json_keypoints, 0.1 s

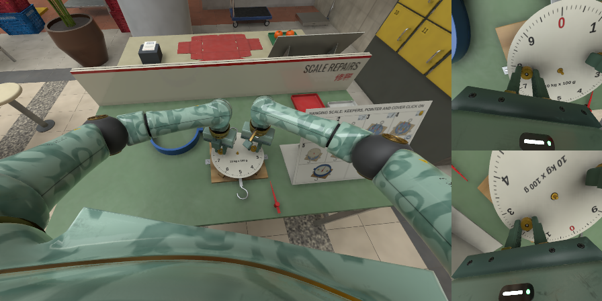R 489 -42 66, -1 0 -100, 17 99 0, 22. L 456 89 67, 1 0 -100, -17 -99 0, 22. Base. Head 9 58. Camera 110 11 633, 52 9 -85, 16 -99 0
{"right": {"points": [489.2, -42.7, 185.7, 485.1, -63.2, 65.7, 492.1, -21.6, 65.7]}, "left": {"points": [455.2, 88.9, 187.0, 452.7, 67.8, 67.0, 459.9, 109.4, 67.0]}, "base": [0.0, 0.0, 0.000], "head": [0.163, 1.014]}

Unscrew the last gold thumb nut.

{"right": {"points": [491.4, -43.7, 186.2, 495.8, -52.9, 66.2, 488.7, -34.2, 66.2]}, "left": {"points": [454.1, 88.8, 187.5, 457.8, 78.9, 67.6, 450.7, 97.6, 67.5]}, "base": [0.0, 0.2, 0.000], "head": [0.164, 1.013]}
